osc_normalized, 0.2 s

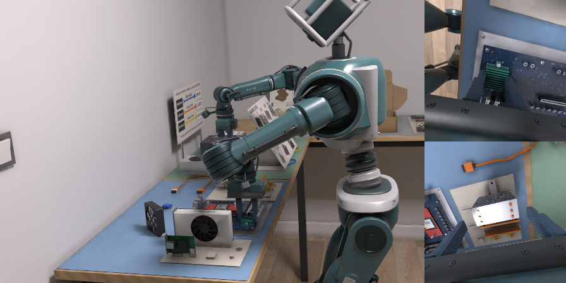R 465 -312 160, 0 0 -100, -1 -100 0, 110. L 316 67 28, 0 -1 -100, 100 -1 0, 35. Base. Camera -23 1584 638, 27 -94 -22, -96 -26 -8

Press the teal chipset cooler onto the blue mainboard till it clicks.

[0.000, 0.000, 0.000, 0.000, 0.000, 0.000, -1.00, 0.000, 0.000, 0.000, -0.003, -0.003, -0.011, 0.10, 0.000, 0.000, 0.000]
